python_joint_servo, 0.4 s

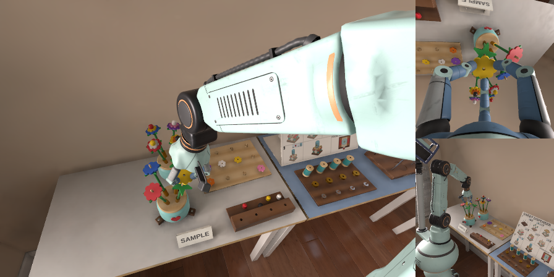R joints -21 -4 123 6 40 -49, 362 164 1083, 19 19 -96, 38 89 25, 37, tips 0 -25 146, 23 13 146, -24 13 146. Torso joints 281. Base. Head -16 46. Camera 49 187 1533, 67 -19 -72, -28 -96 0
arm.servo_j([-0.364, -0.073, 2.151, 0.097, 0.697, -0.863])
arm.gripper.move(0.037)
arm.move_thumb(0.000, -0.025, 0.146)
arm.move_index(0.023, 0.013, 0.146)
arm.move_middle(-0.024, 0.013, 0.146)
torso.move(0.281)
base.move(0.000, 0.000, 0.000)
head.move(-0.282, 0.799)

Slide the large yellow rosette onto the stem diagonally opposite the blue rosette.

arm.servo_j([-0.374, -0.029, 2.197, 0.110, 0.607, -0.868])
arm.gripper.move(0.022)
arm.move_thumb(0.000, -0.016, 0.143)
arm.move_index(0.010, 0.006, 0.141)
arm.move_middle(-0.009, 0.005, 0.140)
head.move(-0.282, 0.797)
